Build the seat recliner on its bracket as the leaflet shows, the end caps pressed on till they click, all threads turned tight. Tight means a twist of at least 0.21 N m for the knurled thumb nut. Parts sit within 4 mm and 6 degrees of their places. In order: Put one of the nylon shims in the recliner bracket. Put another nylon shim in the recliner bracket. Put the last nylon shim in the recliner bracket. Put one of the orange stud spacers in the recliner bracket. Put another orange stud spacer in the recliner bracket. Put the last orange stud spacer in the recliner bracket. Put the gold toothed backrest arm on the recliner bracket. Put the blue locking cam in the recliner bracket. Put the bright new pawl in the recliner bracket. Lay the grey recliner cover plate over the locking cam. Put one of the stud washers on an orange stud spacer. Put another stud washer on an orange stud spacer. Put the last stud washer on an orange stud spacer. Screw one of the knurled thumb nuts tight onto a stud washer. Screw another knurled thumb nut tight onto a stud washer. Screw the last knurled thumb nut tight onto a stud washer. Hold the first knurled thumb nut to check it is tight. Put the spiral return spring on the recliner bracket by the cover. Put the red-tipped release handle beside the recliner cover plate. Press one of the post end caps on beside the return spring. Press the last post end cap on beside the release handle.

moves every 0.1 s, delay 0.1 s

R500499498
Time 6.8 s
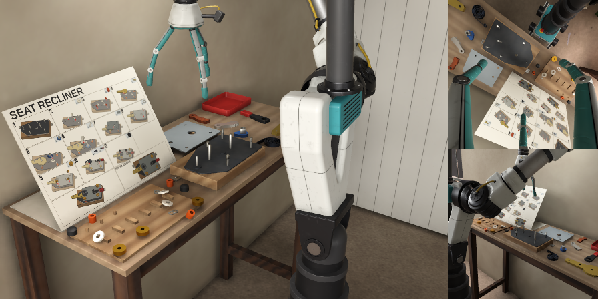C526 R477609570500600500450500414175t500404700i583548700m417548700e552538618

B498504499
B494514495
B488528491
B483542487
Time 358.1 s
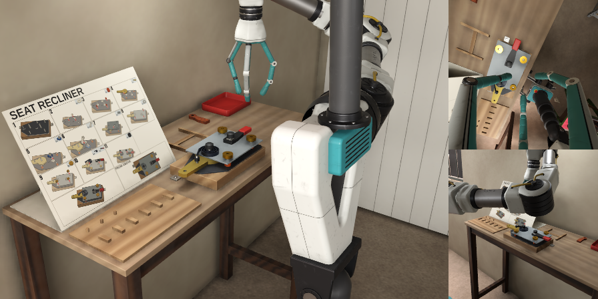C526 R518622588502600500576498435060t500464699i532518699m469518699e597587597

done
